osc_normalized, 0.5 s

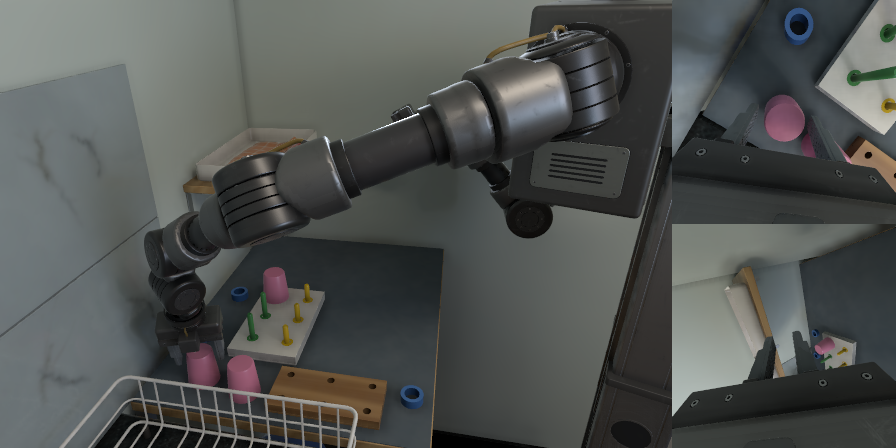R 522 -156 1172, 82 27 -50, -47 -15 -87, 25. L 620 409 901, 19 -22 -96, -77 -64 0, 69. Base. Camera -3 888 1531, 48 -76 -44, -86 -52 -3

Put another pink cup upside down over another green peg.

[0.000, 0.000, 0.000, 0.000, 0.000, 0.000, 0.54, 0.001, 0.001, -0.011, 0.000, 0.000, 0.000, -0.17, 0.000, 0.000, 0.000]
